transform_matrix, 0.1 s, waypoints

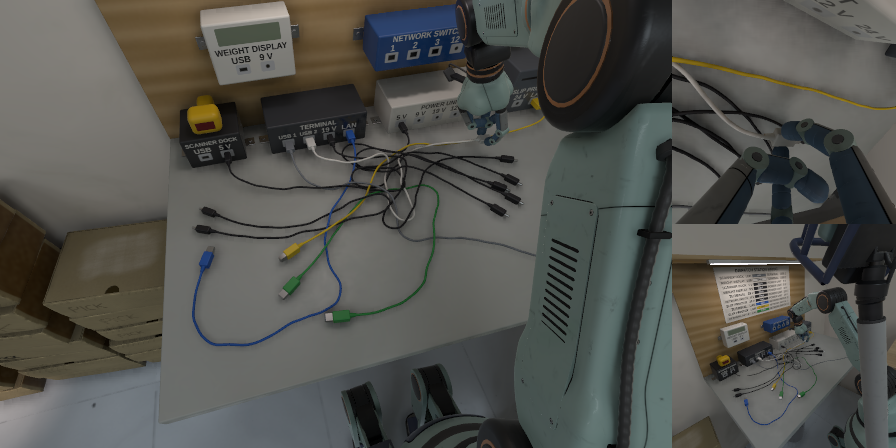R 499 -249 907, -7 -33 -94, -20 -92 34, 22, tips 0 29 102, 12 -1 144, -16 5 146. Base. Head -15 56. Camera 56 191 1371, 54 -14 -83, -26 -97 0
matrix: 0.976 -0.203 -0.072 0.499 -0.216 -0.918 -0.332 -0.249 0.001 0.340 -0.940 0.907; gripper: 0.022; thumb: 0.000 0.029 0.102; index: 0.012 -0.001 0.144; middle: -0.016 0.005 0.146
base: 0.000 0.000 0.000
head: -0.259 0.976

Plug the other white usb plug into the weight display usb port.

matrix: 0.999 -0.041 -0.009 0.489 -0.042 -0.945 -0.324 -0.225 0.004 0.324 -0.946 0.921; gripper: 0.008; thumb: 0.000 0.028 0.102; index: -0.005 0.002 0.136; middle: 0.005 -0.003 0.134
base: -0.001 0.000 0.000
head: -0.256 0.974
